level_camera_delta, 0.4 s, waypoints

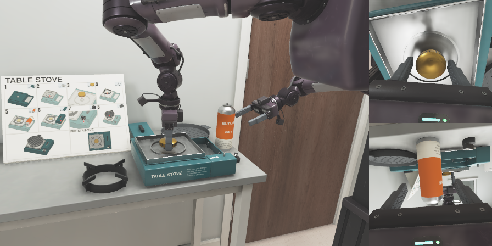R 251 357 1121, -87 38 -31, 33 0 -94, 96. L -39 389 924, -1 100 0, -10 0 99, 70. Base. Camera 476, 1 33 95, 100 -4 0

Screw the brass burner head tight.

R500500500 L499500499500402500500 B500500500
